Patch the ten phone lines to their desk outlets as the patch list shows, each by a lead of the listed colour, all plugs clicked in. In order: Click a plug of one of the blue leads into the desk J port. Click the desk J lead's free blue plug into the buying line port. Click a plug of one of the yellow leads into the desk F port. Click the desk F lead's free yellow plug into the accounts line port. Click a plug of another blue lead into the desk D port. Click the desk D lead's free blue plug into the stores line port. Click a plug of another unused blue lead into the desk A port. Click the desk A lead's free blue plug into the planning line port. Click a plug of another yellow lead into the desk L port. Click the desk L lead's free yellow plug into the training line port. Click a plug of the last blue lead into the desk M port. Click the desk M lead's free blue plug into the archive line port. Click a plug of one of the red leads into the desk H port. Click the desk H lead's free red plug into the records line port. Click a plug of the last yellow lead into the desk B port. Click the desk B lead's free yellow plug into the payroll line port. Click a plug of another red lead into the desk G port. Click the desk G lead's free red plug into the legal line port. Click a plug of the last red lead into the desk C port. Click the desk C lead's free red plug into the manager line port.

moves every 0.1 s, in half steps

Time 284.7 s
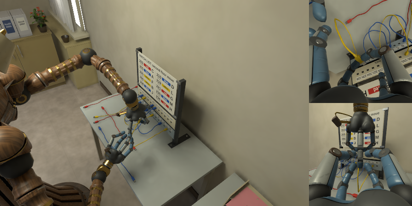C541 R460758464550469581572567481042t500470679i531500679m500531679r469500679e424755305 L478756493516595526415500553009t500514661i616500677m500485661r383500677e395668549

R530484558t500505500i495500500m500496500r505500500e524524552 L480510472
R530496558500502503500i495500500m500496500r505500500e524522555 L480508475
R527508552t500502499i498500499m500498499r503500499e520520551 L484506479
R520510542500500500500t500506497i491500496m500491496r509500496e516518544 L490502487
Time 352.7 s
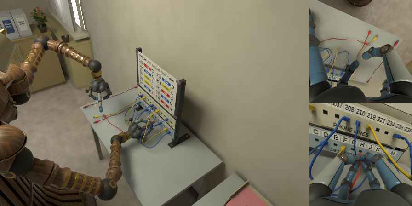C541 R495794524582500557550548428003t500489677i511500677m500511677r487500677e440768382 L404758552500600500402500481021t500520663i646500657m500480663r355500659e309665589

L500498494
hold
hold
hold
hold
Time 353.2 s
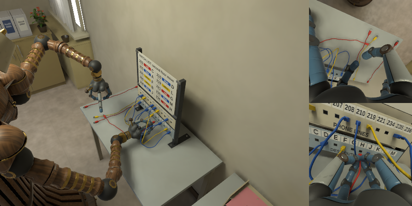C541 R495794524582500557550548428003t500489677i511500677m500511677r487500677e440768382 L404758551500600500402500481021t500520663i646500657m500480663r355500659e309665589

R500498497503502503500
R501498499504502504500
R504498501507502507500
R508498503513502510500
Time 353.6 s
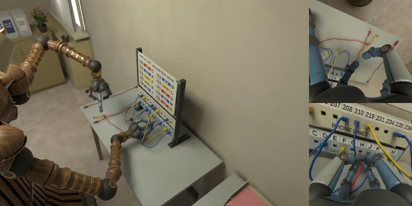C541 R495794524583501556548552429003t500489677i511500677m500511677r487500677e439769383 L404758551500600500402500481021t500520663i646500657m500480663r355500659e309665589

R510498504516502513500
R510498504517502514500e494502514
R508498503514502511500
R506498503511502508500t500508496i487500492m500487492r514500492
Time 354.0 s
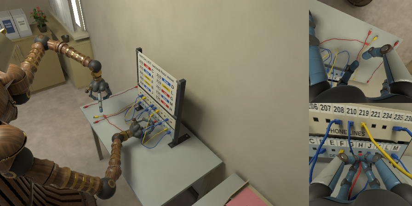C541 R498794525583502555542564435003t500489677i511500677m500511677r487500677e438770385 L404758551500600500402500481021t500520663i646500657m500480663r355500659e309665589

R506498503t500507496i488500493m500488493r513500493
R506498503503500503500
R508496503
R508498503
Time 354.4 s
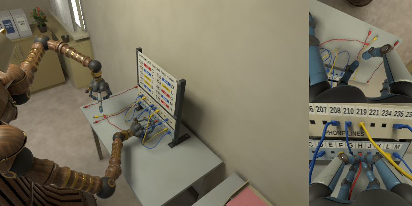C541 R499794527584503555539568437003t500489677i511500677m500511677r488500678e437770386 L404758551500600500402500481021t500520663i646500657m500480663r355500659e309665589

R510498504
R510498504
R513496507t500509495i485500491m500485491r515500491
R516498510t500510494i483500490m500483490r517500489e508486520
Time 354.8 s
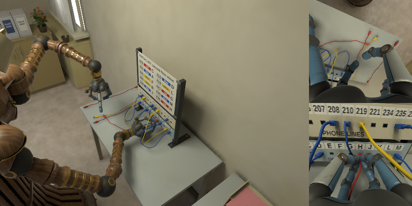C541 R501794528584502555539568437002t500489677i511500677m500511677r488500678e437769388 L404758551500600500402500481021t500520663i646500657m500480663r355500659e309665589

R517498508t500512493i481500488m500481488r519500488
R518498507
R513498504
hold
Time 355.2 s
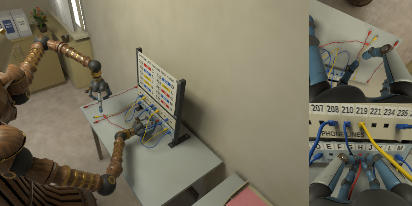C541 R502794529584502555539568438002t500490677i511500677m500511677r488500678e438768389 L403758551500600500402500481021t500520663i646500657m500480663r355500659e309665589

R507498501
R503498497
hold
hold
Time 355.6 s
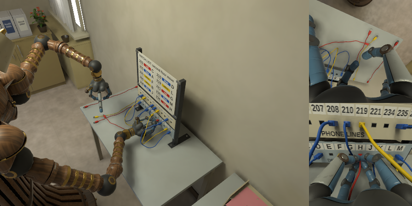C541 R502794529584502555539568438002t500490677i511500677m500511677r488500678e438768389 L404758551500600500402500481021t500520663i646500657m500480663r355500659e309665589

hold
R500498497
R499498496
R497498494t500510494i484500490m500484490r516500490
Rt500507496i488500493m500488493r513500493
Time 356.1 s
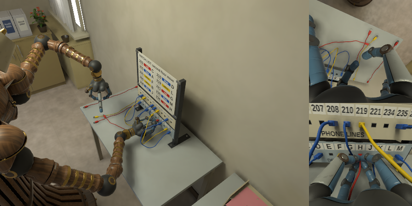C541 R502794529584502555539568437002t500489677i510500677m500511677r487500678e438769388 L404758551500600500402500481021t500520663i646500657m500480663r355500659e309665589

Rt500503497i493500495m500493495r507500495
Rt500494500i505500499m500504499r497500499
R497498497t500488502i512500502m500512502r490500501
Rt500488502i514500503m500514503r488500502
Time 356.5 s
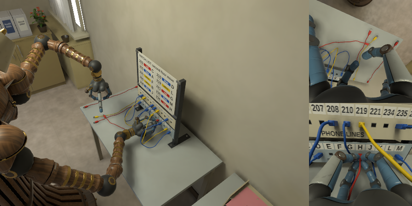C541 R502794529584503555539568437011t500483677i515500677m500514676r485500677e438769388 L404758551500600500402500481021t500520663i646500657m500480663r355500659e309665589

Ri510500502m500513503r491500502
Ri504500501m500509502r496500501
Rt500499500i501500500
Rm501503501
Rt500501500
Rm500501500
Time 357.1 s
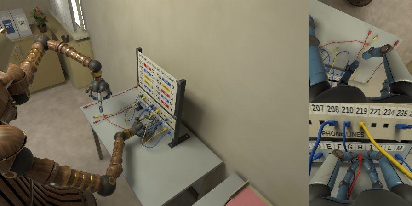C541 R502794528584503555539568437031t500476679i524500679m500527679r476500679e438769388 L404758551500600500402500481021t500520663i646500657m500480663r355500659e309665589

Rm500499500
hold
Rm500499500
Rm500499500
Rm500499500
R499498496m500499500
hold
Rm500499500
R500498497
hold
R493496493t500495500i504500500m499505499r496500500 L496504501500496500500
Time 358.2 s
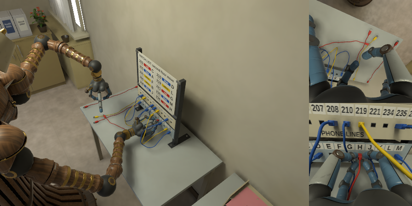C541 R502794528584503555539568437028t500477679i524500679m500524679r476500679e438769388 L404758551500600500402500481021t500520663i646500657m500480663r355500659e309665589

R482496484m499506499e500504492 L492514508500490500500
R465494473m500506500r496500500e496510479 L484534521500478500500
R449490460i502500500m500505501e487518465 L476558535500464500500
R436480456e484522459 L470578544500456500500
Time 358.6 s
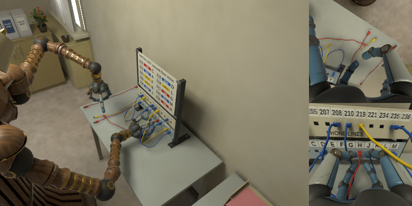C541 R494793523584503555539568437038t500472679i528500679m500529678r472500679e436771382 L401766557499600499407499464021t500520663i646500657m500480663r355500659e305669590

R429464458e486518460 L470592544501456499500
R425448459m500499500e487514465 L476592535503464500500
R425430459m500498500e493508470 L483582523503476500500
R432412460e499502476 L490576510501488499500
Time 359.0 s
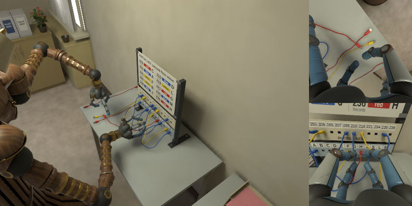C541 R478782514583503555539568437039t500472679i528500679m500530679r471500679e434775372 L396786565499600499420499440021t500520663i646500657m500480663r355500659e301681591

R439394459e504496484 L494574503501494499500
R445388453501498499500t500494500i506500500m500505500r494500500e511490477 L499576499
R451390442504494496500m500506500e517484460 L500576497
R466414432508486494500t500495500i505500500e534464432 L500560497
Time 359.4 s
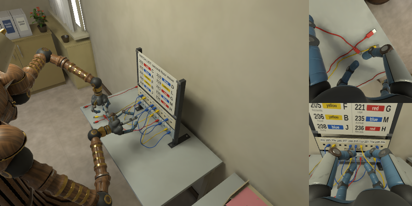C541 R465759504582502557541568439046t500467679i532500679m500532679r467500679e436773365 L395803566500600499421499438021t500520663i646500657m500480663r355500659e303692592

R486460426511478492500e552434400 L497534497
R500490424514476492500e541430377 L497518497
R504502422514474492500e517438370 L500514497
R504506419514470492500e499440363 L500508497
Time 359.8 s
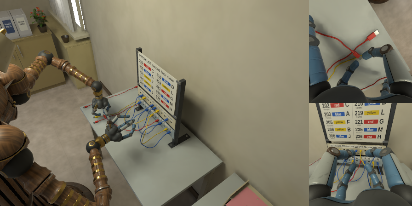C541 R463754489571491570554570454050t500465679i534500679m500535679r466500679e442759339 L395810566500600500421500438021t500520663i646500657m500480663r355500659e304696592

R507512414516466490500e484438360
R507516411516466490500e473440366 L499498499
R508518415514466492500e470444388
R508518421513468490500e479442414
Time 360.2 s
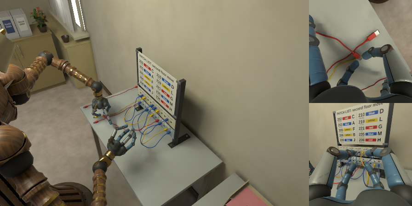C541 R463756471551478583567570477050t500465679i534500679m500535679r465500679e436747311 L395810566500600500421500438021t500520663i646500657m500480663r355500659e304696592

R508518426511470492500
R507514442510476493500e500450460
R504510462506482494500e507464482
R503504480503490497500
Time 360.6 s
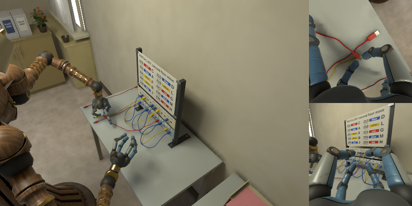C541 R464759458534470589574568494050t500465679i534500679m500535679r465500679e435737301 L395810566500600500421500438021t500520663i646500657m500480663r355500659e304696592

hold
hold
hold
R492500506 L504506501
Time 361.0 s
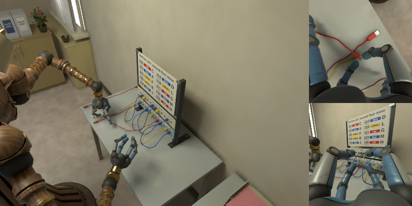C541 R464759458533470589574567496050t500465679i534500679m500535679r465500679e436735301 L395810566500600500421500438021t500520663i646500657m500480663r355500659e304696592

R484500516501500499500 L510516504
R475500531 L514524506500502500500
R467500541 L516526507
R470498535e500532528 L510522504500502500500
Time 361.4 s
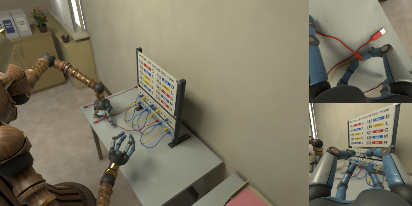C541 R460759463533469589574567496050t500465679i534500679m500535679r465500679e435742305 L398814567500600500421500439021t500520663i646500657m500480663r355500659e307700591

R479498524 L503516500
R489498508 L497510497
L494508494
L492504492
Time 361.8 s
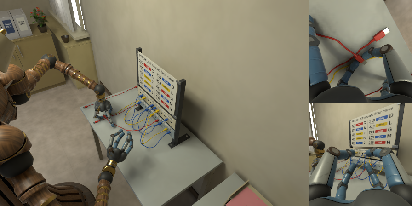C541 R456759468533469589574567496050t500465679i534500679m500535679r465500679e435745307 L398818567500600500420500440021t500520663i646500657m500480663r355500659e308702591

L490504490
L494506494
L497506497t500497500m500503500
L499504499t500495500m500505500
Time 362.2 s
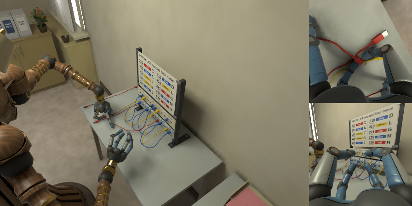C541 R456759468533469589574567496050t500465679i534500679m500535679r465500679e435745307 L397820566500600500420500440019t500519663i646500657m500480663r355500659e307703591

Lt500495500
Lt500495500m500504500
Lt500499499i499500501m500503498
Lt500496496i494500505m500508494r502500502
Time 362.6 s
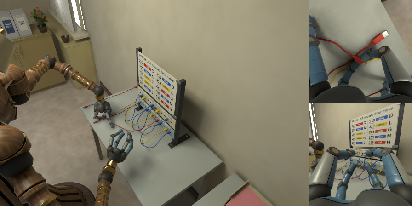C541 R457759468533469589574567496050t500465679i534500679m500535679r465500679e435745307 L397820566500600500420500440012t500515663i646500658m500483663r355500659e307703591

Lt500493493i493500506m500513490r506500505
Lt500492494i492500506r510500508
R499498499 Li492500506r509500507
Li492500506m500512492r508500506
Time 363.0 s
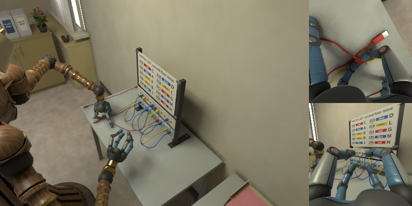C541 R457759468533469589574567496050t500465679i534500679m500535679r465500679e435745307 L397820566500600500420500440010t500514661i639500663m500485661r360500663e307703591

L499498499i492500506r508500506
L497490500i492500506r508500506
L499480499e504486501
L506464494i492500505r508500505e508476503
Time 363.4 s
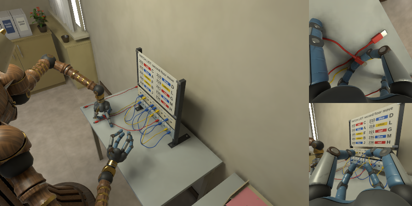C541 R457759468533469589574567496050t500465679i534500679m500535679r465500679e435745307 L397818566500600500420500440010t500514661i632500668m500485661r367500668e307702591

L514448486i492500505r506500504e517470503
L525428477i492500505r506500503e521460504
L534410472i492500505r505500503
L542404463501504501500
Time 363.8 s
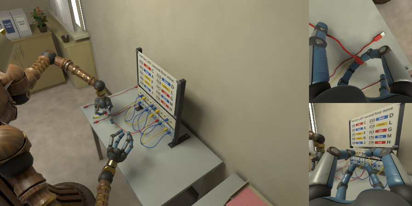C541 R457759468533469589574567496050t500465679i534500679m500535679r465500679e435745307 L402803562500600500420500439010t500514661i623500674m500485661r375500673e310693592

L551406458503510500500i497500501r505500502e558448499
L565414446506518500500
L576422438508526503500
L589434428511536503500i497500501r505500502e623462479
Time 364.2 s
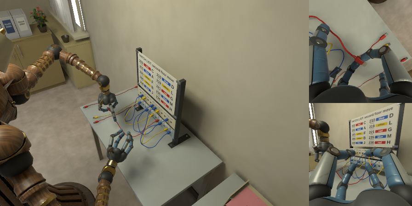C541 R457759468533469589574567496050t500465679i534500679m500535679r465500679e435745307 L416784551500600504413502451010t500514661i620500675m500485661r380500675e327682590

L596444424514542503500e633464469
L596448421514544503500e636468458
L593448421514542503500e630468449
L593448421513542501500e619468443
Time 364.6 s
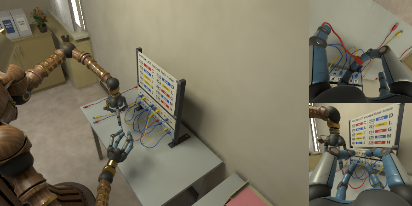C541 R457759468533469589574567496050t500465679i534500679m500535679r465500679e435745307 L437772534500599515402503481010t500514661i617500676m500485661r384500677e355674581

L595448422513544501500e615474436
R497498500 L593450424514544500500e609478431
L589452425514542500500e598476428
L582456432513538501500e583480431
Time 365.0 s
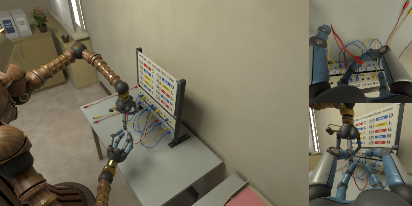C541 R457759468533469589574567496050t500465679i534500679m500535679r465500679e435745307 L458761517505597524401502515010t500514661i617500676m500485661r384500677e378667566

L569460442511532500500e568484438
L550470459507524499500
L528482477504514499500
L510492493501506499500
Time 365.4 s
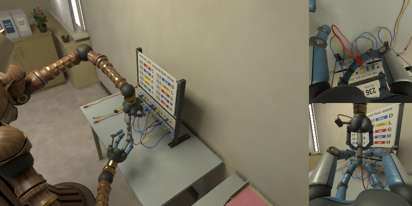C541 R457759468533469589574567496050t500465679i534500679m500535679r465500679e435745307 L471755507509595529406499533010t500514661i617500676m500485661r384500677e388665556

hold
L497498500
hold
hold
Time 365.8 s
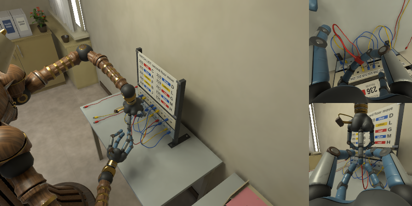C541 R457759468533469589574567496050t500465679i534500679m500535679r465500679e435745307 L471754507510595529406500534010t500514661i617500676m500485661r384500677e389665555

hold
L496500504
R496500504 L494500506
hold
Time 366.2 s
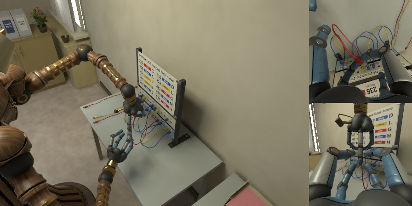C541 R457759468533469589574567496050t500465679i534500679m500535679r465500679e435745307 L471755507510595529406500534010t500514661i617500676m500485661r384500677e388665556

hold
hold
Li499500501m498512492
hold
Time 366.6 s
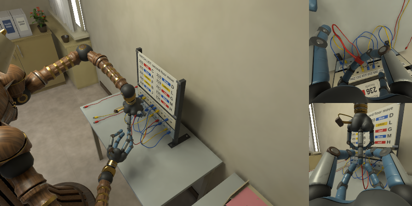C541 R457759468533469589574567496050t500465679i534500679m500535679r465500679e435745307 L471755507510595529406500534010t500514661i617500677m500485661r384500677e388665556

hold
hold
hold
R501492513t500505500i495500500m500495500r505500500 L494502492
R508486528 L490504482
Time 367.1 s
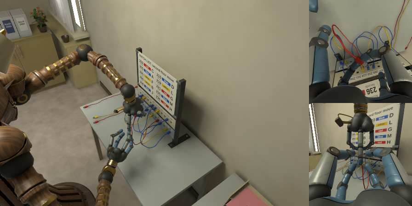C541 R457759469533469589574567496048t500466679i533500679m500534679r466500679e435746308 L470755506510595529406500534010t500514661i616500677m499485661r384500677e389665555

R516482549t500505500i495500500m500495500r505500500 L487508473
R518480564t500505500i495500500m500495500r505500500e524518552 L486510466
R518492564499500501500t500501500i499500500m500499500r502500500e525518557 L487510470
R517506557t500504498i493500497m500493497r508500497 L489506477
